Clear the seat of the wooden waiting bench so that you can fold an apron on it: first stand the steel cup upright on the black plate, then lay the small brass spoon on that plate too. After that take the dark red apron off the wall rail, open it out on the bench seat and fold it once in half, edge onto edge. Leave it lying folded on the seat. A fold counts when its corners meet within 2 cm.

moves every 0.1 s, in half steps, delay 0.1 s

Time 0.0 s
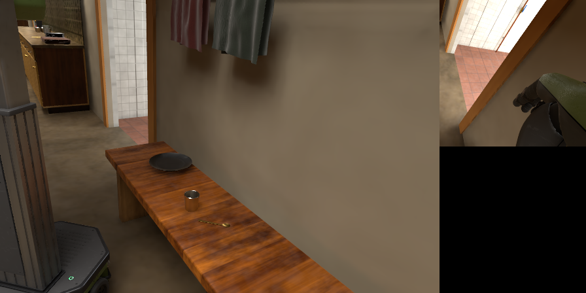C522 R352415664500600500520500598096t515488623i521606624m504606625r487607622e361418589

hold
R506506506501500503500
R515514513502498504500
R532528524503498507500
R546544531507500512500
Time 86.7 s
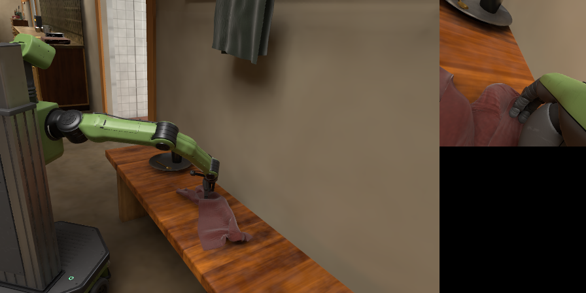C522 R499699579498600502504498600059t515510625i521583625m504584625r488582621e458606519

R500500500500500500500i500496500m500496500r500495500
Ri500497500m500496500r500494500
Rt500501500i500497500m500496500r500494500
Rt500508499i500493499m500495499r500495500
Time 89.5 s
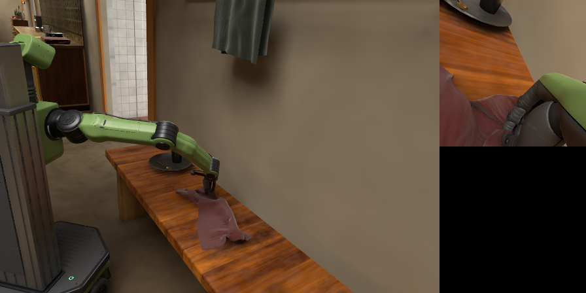C522 R499698579498600503504498600001t517542622i522557625m504558625r487555623e458606519

hold
Rt500518493
Ri498486494m501492496r501497499
hold
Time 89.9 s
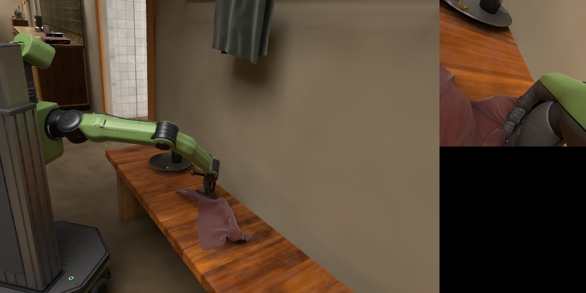C522 R499698579498600503504498600001t517542622i522557625m504558625r487554622e458606519

R497498498501496503500t501518492i498485494m501491496
R496484499500490507500r500497499
R493466503500482510500
R489450505504476512500
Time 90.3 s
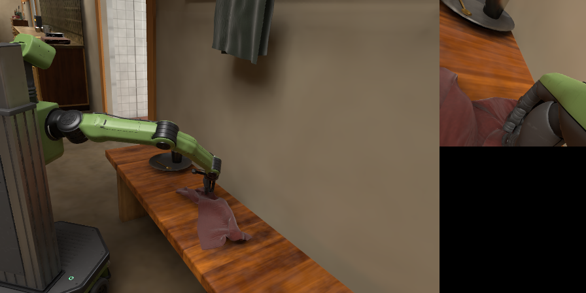C522 R499696579494600502499498600000t517542622i521556625m504556625r488552622e458605520

R484438509504472515500t501519492r500499500
R476432510503470517500
R468430512503468517500i499485494
R461434512503468517500m500494498
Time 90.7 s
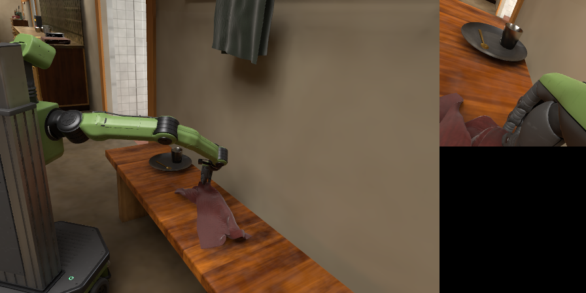C522 R493680581481598502475493596000t517542622i521557625m504554624r487551622e458600525

R452442511502468518500r500499500
R443450510501468520500t501519491
R437460508501468520500i498484494
R432468504501470520500
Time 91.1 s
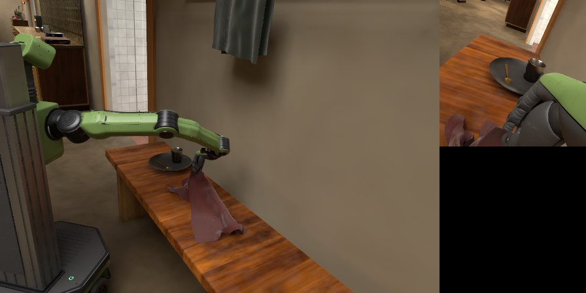C522 R483670583469595498456487589000t517542622i521556625m504553624r487550622e458597529

R437476503501476520500
R450484502502482516500t502520491m500495497
R468492500500488510500r500499500
hold
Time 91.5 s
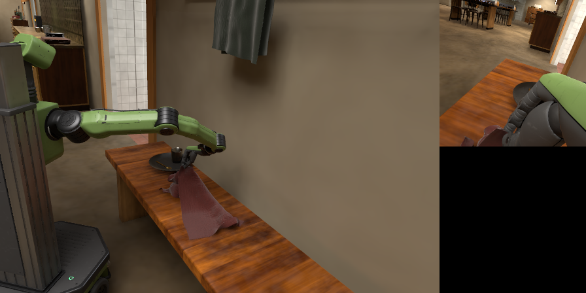C522 R471666583459591493443480580000t516542623i519556626m504553624r487550622e457595530

R496500499m501495498
hold
hold
Ri501483493
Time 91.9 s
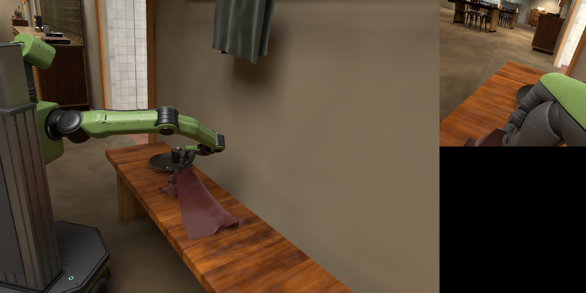C522 R469665583458590492443480580000t516542623i519556626m504553624r487549622e457595531

hold
hold
hold
hold
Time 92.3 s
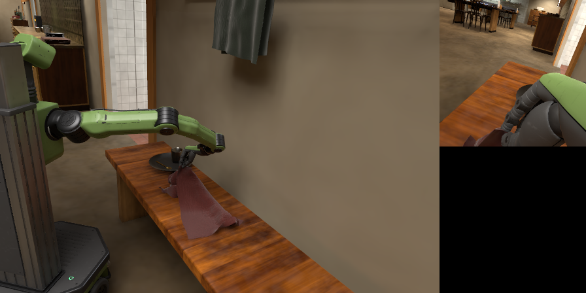C522 R470665583458590492443480580000t517542623i524555626m504552624r487549622e457595531

Ri496485494
hold
Rt501521491
Ri498484493m500494497
